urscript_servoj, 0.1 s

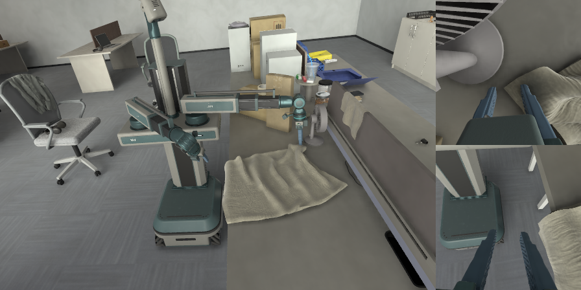R joints -41 91 62 29 -110 58, 337 219 69, -56 12 -82, 20 98 0, 37. L joints 82 83 93 4 -85 -9, 149 761 27, 8 8 -99, 96 -29 6, 38. Torso joints 525. Camera 1442 432 848, -84 -9 -53, -5 99 -10
servoj([-0.7077, 0.091, 0.062, 0.5077, -1.9263, 1.0060]) # right
rq_move(137) # right
servoj([1.4342, 0.083, 0.093, 0.0719, -1.4766, -0.1559]) # left
rq_move(134) # left
set_torso([0.525])

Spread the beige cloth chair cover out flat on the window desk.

servoj([-0.7080, 0.091, 0.062, 0.5095, -1.9269, 1.0068]) # right
set_torso([0.518])
